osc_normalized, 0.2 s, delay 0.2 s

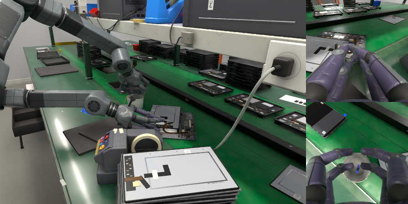R 791 -390 836, 65 -5 -76, -8 -100 0, 17, tips 22 -18 156, 22 18 156, -22 18 156, -22 -18 156. L 505 -565 793, 24 -88 -40, -96 -26 0, 0, tips 22 -20 173, 22 -34 189, -22 -11 186, -22 11 187. Camera -264 -739 1239, 89 22 -39, 24 -97 1

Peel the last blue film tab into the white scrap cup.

[-0.061, -0.089, 0.014, 0.000, 0.000, -0.070, 0.70, 0.000, -0.020, -0.004, 0.000, 0.024, 0.001, 0.000, 0.023, 0.002, 0.000, -0.022, 0.002, 0.029, 0.093, 0.057, 0.008, 0.009, 0.012, 1.00, 0.000, 0.000, 0.000, 0.000, 0.000, 0.000, 0.000, 0.000, 0.000, 0.000, 0.008, 0.000]
